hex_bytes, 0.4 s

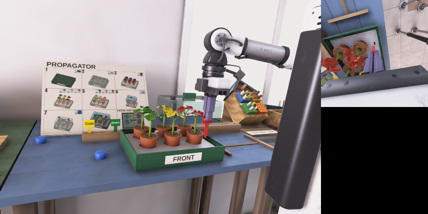R 158 156 637, 0 100 -1, 38 -1 -93, 2. Base. Camera 301, 2 21 98, 100 -8 0

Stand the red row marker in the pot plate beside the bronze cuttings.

7F680B8C2800800800FFF800800800
